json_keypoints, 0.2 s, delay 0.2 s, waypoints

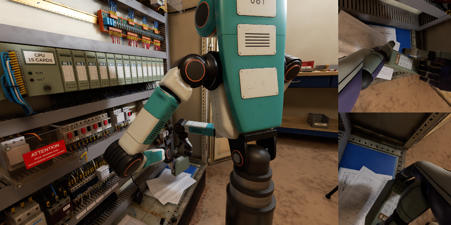R 526 75 427, -9 43 -90, 35 -83 -43, 93, tips 15 -10 122, 21 103 119, 4 106 123, -12 106 119, -28 102 98. L 433 104 452, 22 -94 -26, -57 -34 75, 26, tips 56 -104 74, 27 -141 91, 4 -149 98, -17 -142 92, -39 -120 81. Camera -392 410 971, 93 -27 -24, -29 -95 -5
{"right": {"points": [536.8, 23.5, 534.9, 506.5, 121.9, 451.3, 545.8, 27.8, 402.6], "thumb": [15.0, -9.9, 122.0], "index": [21.3, 102.9, 119.3], "middle": [4.4, 105.6, 122.9], "ring": [-12.4, 105.8, 119.1], "little": [-28.3, 101.7, 98.3]}, "left": {"points": [406.6, 216.6, 484.1, 420.2, 96.0, 469.7, 446.2, 111.8, 435.2], "thumb": [55.8, -104.0, 74.1], "index": [26.7, -141.0, 91.3], "middle": [4.4, -149.2, 97.6], "ring": [-17.4, -141.9, 92.4], "little": [-39.5, -120.4, 81.2]}}

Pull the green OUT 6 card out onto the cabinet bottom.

{"right": {"points": [528.8, 31.6, 476.3, 499.1, 128.3, 393.2, 535.2, 42.3, 346.0], "thumb": [14.8, -9.7, 122.0], "index": [21.1, 94.0, 122.2], "middle": [4.1, 82.5, 124.7], "ring": [-12.5, 101.8, 120.4], "little": [-28.4, 101.5, 98.4]}, "left": {"points": [406.8, 209.8, 429.0, 424.7, 91.6, 410.8, 442.5, 101.6, 388.5], "thumb": [55.8, -104.2, 74.0], "index": [32.7, -115.0, 112.3], "middle": [5.3, -148.1, 98.9], "ring": [-17.3, -141.1, 93.0], "little": [-39.2, -120.9, 80.7]}}
